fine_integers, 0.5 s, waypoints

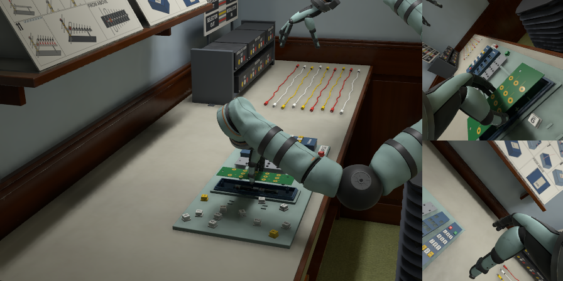R 517 -135 1095, 0 0 -100, 100 0 0, 81, tips 13 -10 103, 18 89 104, 3 90 105. L 554 246 859, 0 -2 -100, 5 100 -2, 48, tips 13 -9 104, 18 -70 105, 3 -70 105. Base. Camera 284 1442 1429, 28 -89 -37, -96 -30 -2
51704,-13517,109468,-22207,-22191,32,8060,1260,-1033,10330,1784,8896,10429,338,8961,10529,55419,24648,85936,-720,-31369,298,4840,1255,-886,10439,1772,-6969,10543,319,-7002,10549,0,0,0

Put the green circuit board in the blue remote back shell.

51702,-13504,109477,-22209,-22194,29,8060,1258,-1031,10331,1785,8895,10429,337,8960,10529,55439,24689,83742,-714,-31367,285,3368,1264,-1246,10432,1769,-6768,10543,319,-6868,10539,-3,-20,0
